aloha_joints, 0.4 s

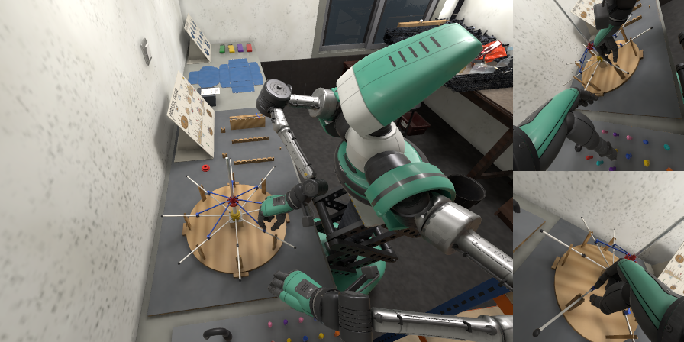R joints 122 -1 -104 111 66 -92 131, 411 116 125, 12 6 -99, 96 -27 10, 5, tips 15 33 124, 16 61 125, 7 44 74, -10 41 66, -21 39 60. L joints 66 113 -52 124 130 -58 -49, 378 349 177, 0 1 -100, -57 82 0, 96, tips 15 12 123, 21 -106 124, 4 -106 125, -12 -107 122, -28 -104 102. Torso joints 173. Base. Camera 494 516 826, -8 -68 -73, -99 14 -2
[1.144, 1.976, -0.908, 2.164, 2.271, -1.019, -0.860, 1.00, 0.015, 0.012, 0.123, 0.021, -0.106, 0.124, 0.004, -0.106, 0.125, -0.012, -0.107, 0.122, -0.028, -0.104, 0.102, 2.124, -0.019, -1.823, 1.942, 1.149, -1.609, 2.286, 0.05, 0.015, 0.033, 0.124, 0.016, 0.061, 0.125, 0.007, 0.044, 0.074, -0.010, 0.041, 0.066, -0.021, 0.039, 0.060, 0.173, 0.000, 0.000, 0.000]

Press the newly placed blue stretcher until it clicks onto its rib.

[1.145, 1.976, -0.905, 2.163, 2.272, -1.022, -0.858, 1.00, 0.015, 0.012, 0.123, 0.021, -0.106, 0.124, 0.004, -0.106, 0.125, -0.012, -0.107, 0.122, -0.028, -0.104, 0.102, 2.121, -0.014, -1.816, 1.942, 1.163, -1.608, 2.273, 0.05, 0.015, 0.033, 0.124, 0.015, 0.062, 0.126, 0.006, 0.044, 0.074, -0.010, 0.041, 0.066, -0.021, 0.039, 0.059, 0.172, 0.000, 0.000, 0.000]
